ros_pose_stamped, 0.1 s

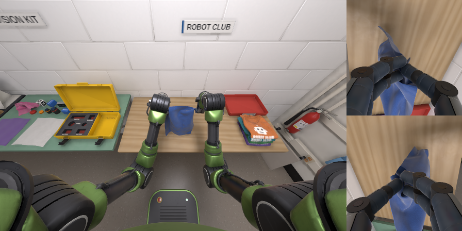R 587 -158 304, 27 8 -96, -96 2 -27, 0, tips 0 -11 146, 12 4 148, -12 4 148. L 580 51 301, 27 -6 -96, 96 12 26, 0, tips 0 4 144, 12 -5 146, -12 -7 146. Base. Head 0 52. Camera 109 -1 856, 61 0 -79, 0 -100 0
right_pose: {position: {x: 0.5867, y: -0.1581, z: 0.3036}, orientation: {x: -0.695, y: 0.705, z: -0.068, w: 0.124}}
right_gripper: {position: 0.0000}
right_thumb: {thumb_x: 0.0000, thumb_y: -0.0108, thumb_z: 0.1465}
right_index: {index_x: 0.0115, index_y: 0.0036, index_z: 0.1478}
right_middle: {middle_x: -0.0115, middle_y: 0.0037, middle_z: 0.1479}
left_pose: {position: {x: 0.5798, y: 0.0507, z: 0.3013}, orientation: {x: 0.659, y: 0.739, z: 0.070, w: 0.122}}
left_gripper: {position: 0.0000}
left_thumb: {thumb_x: 0.0000, thumb_y: 0.0038, thumb_z: 0.1443}
left_index: {index_x: 0.0115, index_y: -0.0053, index_z: 0.1459}
left_middle: {middle_x: -0.0115, middle_y: -0.0075, middle_z: 0.1457}
base: {forward: 0.0000, left: 0.0000, turn_left: 0.000}
head: {pan: 0.001, tilt: 0.908}

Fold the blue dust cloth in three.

right_pose: {position: {x: 0.6030, y: -0.1468, z: 0.3052}, orientation: {x: -0.686, y: 0.715, z: -0.062, w: 0.122}}
right_thumb: {thumb_x: 0.0000, thumb_y: 0.0092, thumb_z: 0.1365}
right_index: {index_x: 0.0115, index_y: -0.0126, index_z: 0.1400}
right_middle: {middle_x: -0.0115, middle_y: -0.0129, middle_z: 0.1399}
left_pose: {position: {x: 0.5961, y: 0.0690, z: 0.3034}, orientation: {x: 0.654, y: 0.744, z: 0.066, w: 0.119}}
left_thumb: {thumb_x: 0.0000, thumb_y: -0.0115, thumb_z: 0.1357}
left_index: {index_x: 0.0115, index_y: 0.0064, index_z: 0.1405}
left_middle: {middle_x: -0.0115, middle_y: 0.0048, middle_z: 0.1405}
base: {forward: -0.0001, left: 0.0000, turn_left: 0.000}
head: {pan: 0.001, tilt: 0.909}
